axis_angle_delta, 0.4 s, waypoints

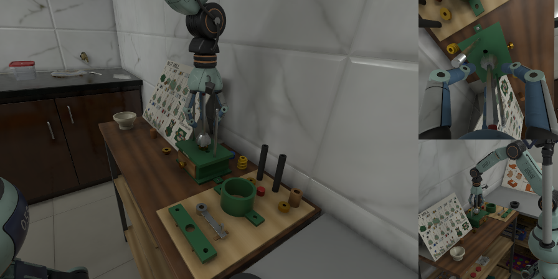R 512 -3 163, 2 -1 -100, -57 82 -1, 53, tips 0 -35 146, 30 18 146, -30 17 146. Base. Camera 196 -485 394, 51 73 -45, 83 -55 4

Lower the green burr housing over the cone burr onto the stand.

position: 0.0 0.0 2.9; gripper: 5.4; thumb: 0.0 0.0 0.0; index: 0.0 0.0 0.0; middle: 0.0 0.1 0.0
base: 0.0 0.0 0.0
